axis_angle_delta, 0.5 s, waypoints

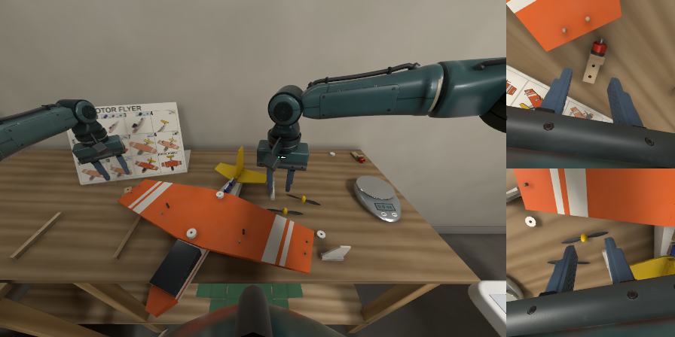R 449 -68 178, 1 -2 -100, 18 98 -2, 36. L 563 456 124, 1 -1 -100, -54 84 -1, 46. Base. Head 0 38. Camera 116 0 494, 79 0 -62, 0 -100 0

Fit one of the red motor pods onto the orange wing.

right position: -4.7 -14.1 2.3; rotation: 0.00 0.04 1.00 19.1
left position: -0.3 1.0 -6.6; rotation: 0.13 0.05 -0.99 2.7
base: 0.0 0.0 0.0
